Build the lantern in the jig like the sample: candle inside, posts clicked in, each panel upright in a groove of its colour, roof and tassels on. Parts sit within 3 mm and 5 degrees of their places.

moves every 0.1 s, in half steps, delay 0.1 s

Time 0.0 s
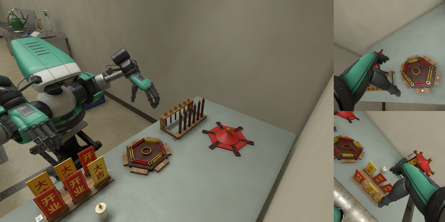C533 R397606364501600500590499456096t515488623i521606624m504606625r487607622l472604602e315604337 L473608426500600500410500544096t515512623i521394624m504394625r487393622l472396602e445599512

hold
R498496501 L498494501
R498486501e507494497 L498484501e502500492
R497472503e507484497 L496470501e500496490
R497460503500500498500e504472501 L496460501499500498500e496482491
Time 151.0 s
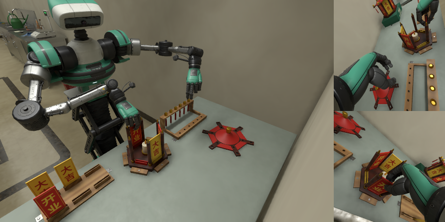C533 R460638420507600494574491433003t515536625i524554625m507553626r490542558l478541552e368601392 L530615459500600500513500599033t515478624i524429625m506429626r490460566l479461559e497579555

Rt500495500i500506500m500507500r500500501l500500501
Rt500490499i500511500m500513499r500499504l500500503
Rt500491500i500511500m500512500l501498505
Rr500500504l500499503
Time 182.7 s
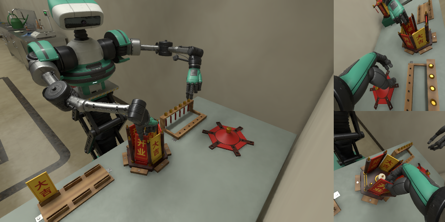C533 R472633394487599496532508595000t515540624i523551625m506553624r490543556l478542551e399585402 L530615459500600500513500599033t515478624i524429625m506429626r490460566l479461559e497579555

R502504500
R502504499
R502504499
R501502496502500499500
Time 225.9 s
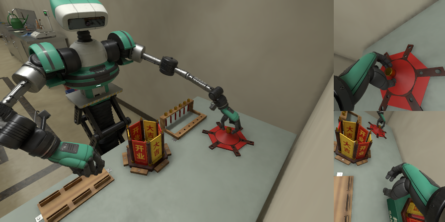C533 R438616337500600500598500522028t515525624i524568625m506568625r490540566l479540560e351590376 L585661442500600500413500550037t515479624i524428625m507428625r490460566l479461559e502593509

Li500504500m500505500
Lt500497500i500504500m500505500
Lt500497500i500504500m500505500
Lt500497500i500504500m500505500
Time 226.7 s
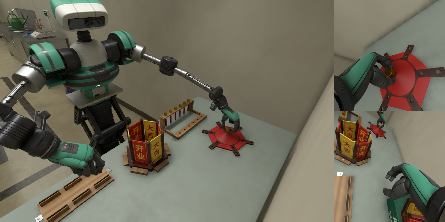C533 R438616337500600500598500522028t515525624i524568625m506568625r490540566l479540560e351590376 L585661442500600500413500550025t515475624i524436626m507435625r490460566l479461559e502593509

L500496502t501485496i499506498r500500497
L500476502t501488497i499505498m500506498l501500497
L498448500500502500500t501486496i499506498m500507497r500500497
L489418495498508500500t501484496i499508498m500508497r500500497l501499498
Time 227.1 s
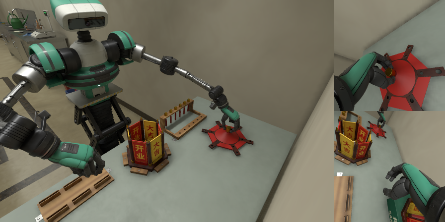C533 R438616337500600500598500522028t515525624i524568625m506568625r490540566l479540560e351590376 L585659442500600501413500550021t515473624i524437625m506437625r490460563l479461557e503592510

L476402490500514502500t501482494i498509497m500510496l500500498
L455398483500518502500t502479494i498510497m500511496r500500497l500500498e515462549
L436404475500520500500t502477492i498511496m499512495l500500498e514464546
L421416469500522500500r500499497l500499498
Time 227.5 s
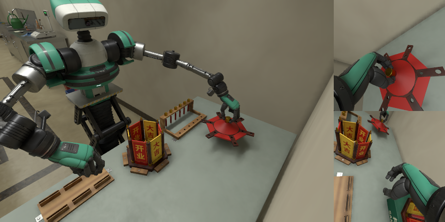C533 R438616337500600500598500522028t515525624i524568625m506568625r490540566l479540560e351590376 L578640439500600500419500558020t516473624i523437625m507438625r490460560l479460554e506586519

L414428463500524502500l500499498
L407438460500524502500r500499498l500499498
L401446458500526502500
L397454457500526500500
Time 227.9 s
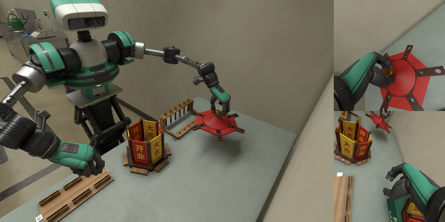C533 R438616337500600500598500522028t515525624i524568625m506568625r490540566l479540560e351590376 L560626432500600500429500571020t516472624i524437625m505438625r490459557l478459552e507582526

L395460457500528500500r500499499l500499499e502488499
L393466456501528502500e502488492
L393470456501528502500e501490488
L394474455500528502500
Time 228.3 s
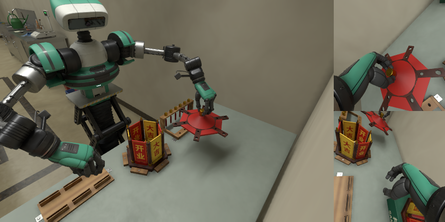C533 R438616337500600500598500522028t515525624i524568625m506568625r490540566l479540560e351590376 L539618423500600500445500583019t516471624i524437625m505438625r490458556l478458551e508580527

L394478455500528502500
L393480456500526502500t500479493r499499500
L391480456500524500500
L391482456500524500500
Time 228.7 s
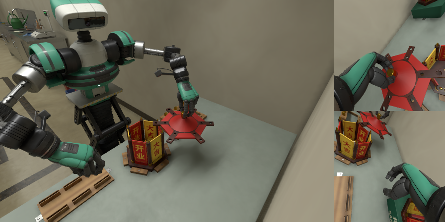C533 R438616337500600500598500522028t515525624i524568625m506568625r490540566l479540560e351590376 L516614414500600500461500592019t515471624i524437625m505438625r490458556l478458551e508579521

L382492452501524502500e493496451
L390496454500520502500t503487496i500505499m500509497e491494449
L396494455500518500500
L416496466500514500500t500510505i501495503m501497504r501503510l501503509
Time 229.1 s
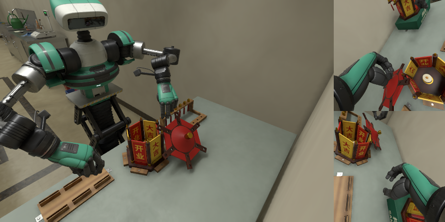C533 R438616337500600500598500522028t515525624i524568625m506568625r490540566l479540560e351590376 L493611404500600500476500597000t516455619i523446622m505448621r489457556l478458551e506578512

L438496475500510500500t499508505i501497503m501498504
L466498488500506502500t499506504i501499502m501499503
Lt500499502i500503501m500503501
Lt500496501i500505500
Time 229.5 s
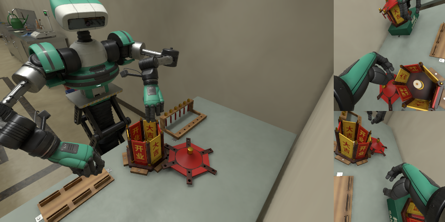C533 R438616337500600500598500522028t515525624i524568625m506568625r490540566l479540560e351590376 L482611400500600500483500599002t515462624i524444625m506446625r490460566l479461559e504578504

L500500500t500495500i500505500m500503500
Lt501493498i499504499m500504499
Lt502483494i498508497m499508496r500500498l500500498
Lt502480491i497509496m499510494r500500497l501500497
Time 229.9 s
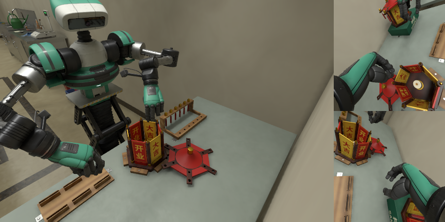C533 R438616337500600500598500522028t515525624i524568625m506568625r490540566l479540560e351590376 L482611400499600500483500599000t515458624i524448625m506449626r490460566l479461560e504578504

Lt501490496i499504498m500505497
Lt500498499i500501499m500501499r500500497l501499497
Lt500499500i500501500r500500497
L508504502t500500499i500499500m499500500l500500498
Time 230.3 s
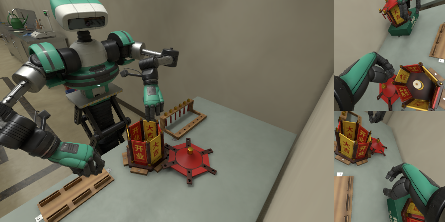C533 R438616337500600500598500522028t515525624i524568625m506568625r490540566l479540560e351590376 L482611400499600500483500599000t515457624i524448625m506450625r491460562l479460556e504578504

L524518502t500509500i501492501m500491501r500500501l500500501
L547534501500498502500t500521500i502480501m500478501r499499504l500501503
L572552500t499526500i500480500m500475500l500501504
L586562502501496504500t499519500i499483499r500499503
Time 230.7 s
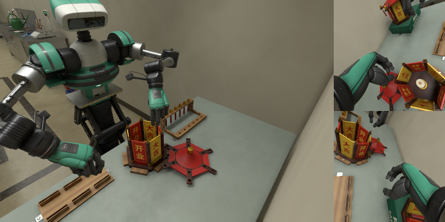C533 R438616337500600500598500522028t515525624i524568625m506568625r490540566l479540560e351590376 L489616400499600500482500598019t515470624i525435626m506436626r490460564l479461557e504580505

L590568503501496504500r500500502l500500502
L592568501501496504500
L592568501501496504500m501499500
L590566501499496504500
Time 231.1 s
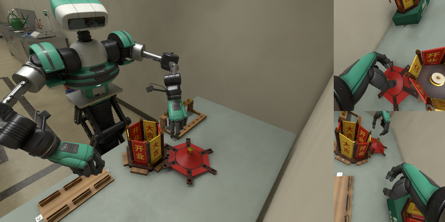C533 R438616337500600500598500522028t515525624i524568625m506568625r490540566l479540560e351590376 L508630400495600501480498598045t515484624i524423625m506423625r490460566l479461560e504586508

L588566502499496504500
L578558502499496504500
L562544500
L539530501
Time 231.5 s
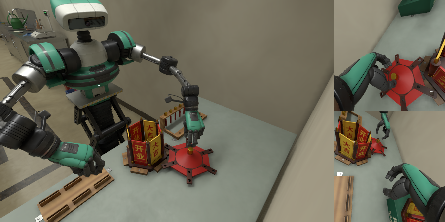C533 R438616337500600500598500522028t515525624i524568625m506568625r490540566l479540560e351590376 L525643400492600501477497597046t515484624i524423625m507423625r490460566l479461560e502590505

L518514500
hold
hold
hold
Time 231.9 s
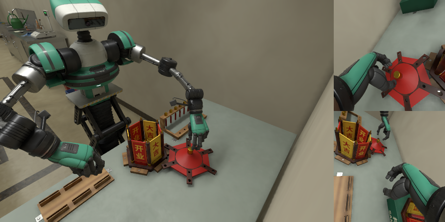C533 R438616337500600500598500522028t515525624i524568625m506568625r490540566l479540560e351590376 L529646400492600501477497597046t515484624i524423625m507423625r490460566l479461560e501592503

hold
L500516502e500500500
L498532501500498500500
L495546503
L492550500
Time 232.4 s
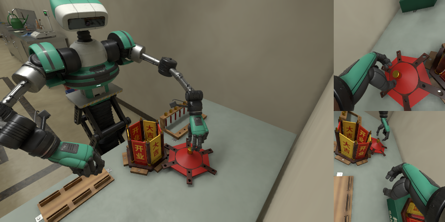C533 R438616337500600500598500522028t515525624i524568625m506568625r490540566l479540560e351590376 L529649400492600501477497597046t515484624i524423625m507423625r490460566l479461560e500592503

L493544503
L496532501
L498518501
hold
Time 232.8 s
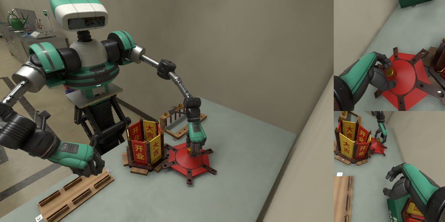C533 R438616337500600500598500522028t515525624i524568625m506568625r490540566l479540560e351590376 L527658401492600501476497597046t515484624i524423625m507423625r490460566l479461560e499596502

hold
hold
Lt500495500i500504500m500505500
hold
Li500504500m500505500
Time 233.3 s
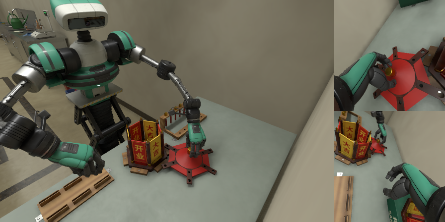C533 R438616337500600500598500522028t515525624i524568625m506568625r490540566l479540560e351590376 L527659401492600501476497597042t515482624i524425625m507425625r490460566l479461560e499596502

Lt500496500i500504500m500505500
Li500504500m500505500
Lt500497500i500504500m500505500
Lt500497500i500504500m500505500
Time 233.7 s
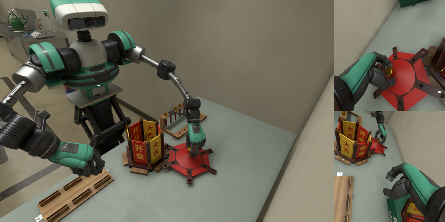C533 R438616337500600500598500522028t515525624i524568625m506568625r490540566l479540560e351590376 L527659401492600501476497597031t515477624i524430625m507432625r490460566l479461560e499596502

Lt500497500i500504500m500505500
Lt500497500i500504500m500505500
Lt500497501i500504501m499500500
Lt500496500i500504500
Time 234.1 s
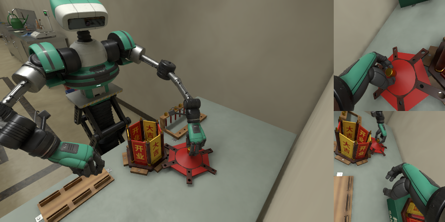C533 R438616337500600500598500522028t515525624i524568625m506568625r490540566l479540560e351590376 L527659401492600501476497597024t515475624i524435625m507436626r490460566l479461560e499596502

Lt500501500i500505500m500498500
Lt501493499i499504499m500505499
Lt502481494i498509497m500511496r500500497l500500498
Lt503469489i498513495m499515494l501500497
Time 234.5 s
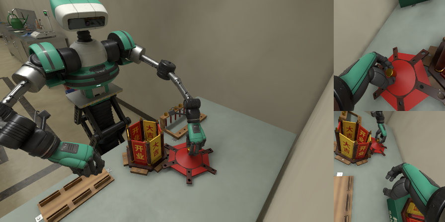C533 R438616337500600500598500522028t515525624i524568625m506568625r490540566l479540560e351590376 L527659401492600501476497597022t515474625i524437626m506437625r490460566l479461560e499596502

Lt503472490m499512495r500500497
L500494500t502479493i498510496m500509496r500500497l501499497
L502486500r500500497
L504476499i498511496l500500498
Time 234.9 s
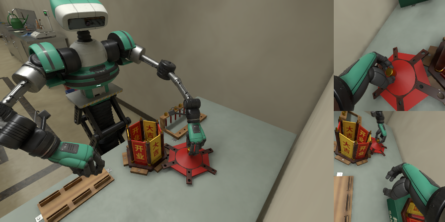C533 R438616337500600500598500522028t515525624i524568625m506568625r490540566l479540560e351590376 L527659401492600501476497597019t515472624i524436625m506438625r490460562l479460556e499596502

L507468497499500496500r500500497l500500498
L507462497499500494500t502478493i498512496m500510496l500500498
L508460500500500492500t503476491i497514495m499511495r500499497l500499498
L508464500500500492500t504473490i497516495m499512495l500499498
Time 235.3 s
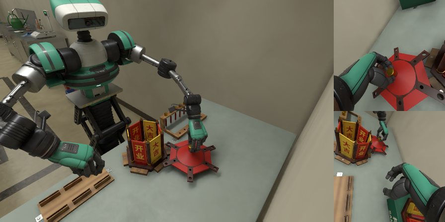C533 R438616337500600500598500522028t515525624i524568625m506568625r490540566l479540560e351590376 L529652400495600501476498597018t514471624i524436625m506440624r490460559l479460553e500594503

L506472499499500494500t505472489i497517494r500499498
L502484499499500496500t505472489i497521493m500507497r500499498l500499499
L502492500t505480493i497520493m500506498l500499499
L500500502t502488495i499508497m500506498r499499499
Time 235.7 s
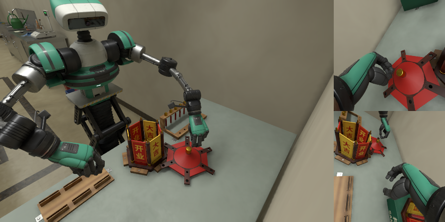C533 R438616337500600500598500522028t515525624i524568625m506568625r490540566l479540560e351590376 L530648400500600500476500597000t516453618i522446623m506448621r490459557l478459552e501592504

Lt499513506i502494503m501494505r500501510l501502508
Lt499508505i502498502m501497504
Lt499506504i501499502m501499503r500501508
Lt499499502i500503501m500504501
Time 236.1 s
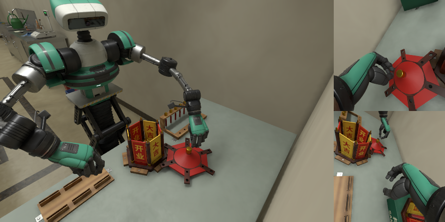C533 R438616337500600500598500522028t515525624i524568625m506568625r490540566l479540560e351590376 L530648400500600500476500597002t515461623i524443625m506446625r490460565l479461558e501592504

Lm500501500
Lt500508500i500494500m500490500
L498502501500500502500t500514500i500487500m500484500
L494504501501500504500t500519500i500482500m500480500
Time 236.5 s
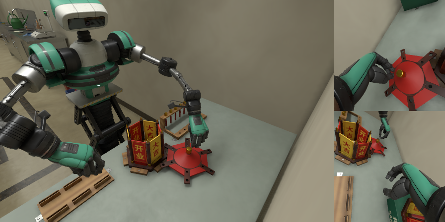C533 R438616337500600500598500522028t515525624i524568625m506568625r490540566l479540560e351590376 L530648400500600500476500597005t515463625i524443626m507443625r490460566l479461559e501592504

L494506501501500504500t500517500i500483500m500483500
L492506500501500506500
L489506502501500506500
L489506502501502506500
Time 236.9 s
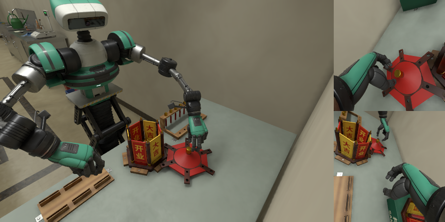C533 R438616337500600500598500522028t515525624i524568625m506568625r490540566l479540560e351590376 L528649400496600501476498597043t515482625i524424626m507423625r490460566l479461559e501593504

L491508502501502506500t500501500
L493506503
L494504501499500504500
L496508501
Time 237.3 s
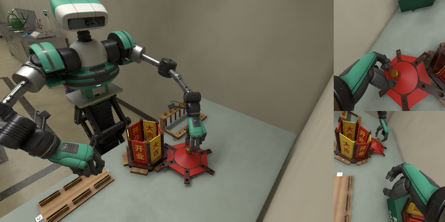C533 R438616337500600500598500522028t515525624i524568625m506568625r490540566l479540560e351590376 L526650401492600501477497597046t515483624i524423626m507423625r490460566l479461559e500594504

L496518501
L496526501
L498528500
L498524500
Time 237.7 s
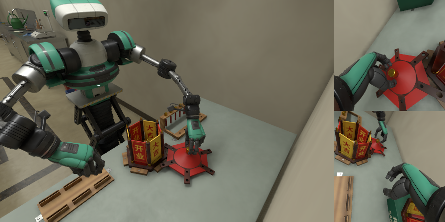C533 R438616337500600500598500522028t515525624i524568625m506568625r490540566l479540560e351590376 L526655401491600501477497597046t515484624i524423626m507423625r490460566l479461559e500595504

L500520502
L498514501
L500508500
hold
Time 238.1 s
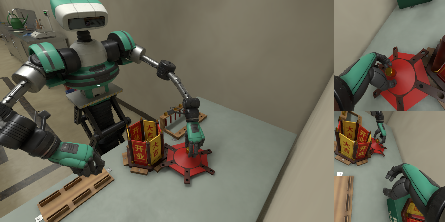C533 R438616337500600500598500522028t515525624i524568625m506568625r490540566l479540560e351590376 L525658401491600501477497597046t515484624i524423626m507423625r490460566l479461559e499597503

L500500500
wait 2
Lt500496500i500504500m500503500
L498500500t500491500i500510500m500509500
Lt500488500i500513500m500512500
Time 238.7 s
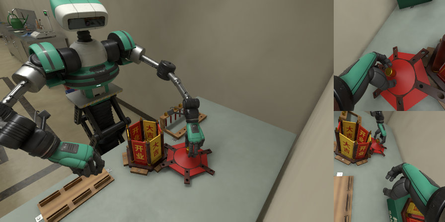C533 R438616337500600500598500522028t515525624i524568625m506568625r490540566l479540560e351590376 L525659401491600501477497597042t515482625i524425626m507424625r490460566l479461559e499597503

Lt500488500i500512500m500512500
Lt500496500i500507500m500505500
Lt500500499i500502500m500502500
Lt501492497i499505498m499503498r500500499l500500499
Lt502484495i499508497m499506497r500500497l500500497
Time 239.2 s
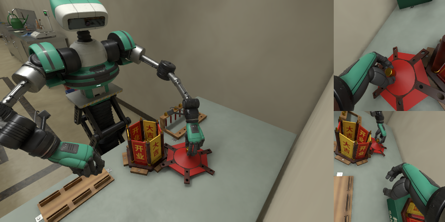C533 R438616337500600500598500522028t515525624i524568625m506568625r490540566l479540560e351590376 L525659401491600501477497597023t515474625i524436626m507435626r490460566l479461559e499597503

Lt502479493i498510496m499508496
Lt502480494i498510497r500500497
Li498511497r500500497l501499498
Lm500507498l501499498
Lr500500497l501499498
